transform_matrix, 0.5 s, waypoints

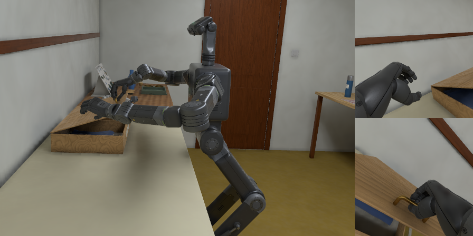R 469 -269 1051, 30 0 -96, 96 0 30, 2, tips 15 37 124, 22 53 125, 4 54 125, -12 56 120, -28 52 109. L 525 213 1076, 46 -65 -60, -73 11 -68, 34, tips 15 -22 125, 21 -71 125, 4 -71 125, -13 -72 122, -27 -74 109. Base. Camera 274 1748 1447, -8 -97 -24, -100 7 5
right matrix: 0.002 0.955 0.295 0.469 1.000 -0.001 -0.004 -0.269 -0.004 0.295 -0.955 1.051; gripper: 0.002; thumb: 0.015 0.037 0.124; index: 0.022 0.053 0.125; middle: 0.004 0.054 0.125; ring: -0.012 0.056 0.120; little: -0.028 0.052 0.109
left matrix: -0.509 -0.726 0.463 0.525 -0.752 0.114 -0.649 0.213 0.419 -0.678 -0.604 1.076; gripper: 0.034; thumb: 0.015 -0.022 0.125; index: 0.021 -0.071 0.125; middle: 0.004 -0.071 0.125; ring: -0.013 -0.072 0.122; little: -0.027 -0.074 0.109
base: 0.000 0.000 0.000

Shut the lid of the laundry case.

right matrix: 0.001 0.947 0.320 0.463 1.000 -0.003 0.006 -0.269 0.007 0.320 -0.947 1.038; gripper: 0.000; thumb: 0.018 0.060 0.115; index: 0.020 0.043 0.121; middle: 0.004 0.051 0.123; ring: -0.012 0.054 0.119; little: -0.027 0.049 0.108
left matrix: -0.509 -0.726 0.463 0.524 -0.752 0.113 -0.649 0.213 0.419 -0.678 -0.604 1.076; thumb: 0.015 -0.022 0.124; index: 0.021 -0.070 0.125; middle: 0.004 -0.072 0.125
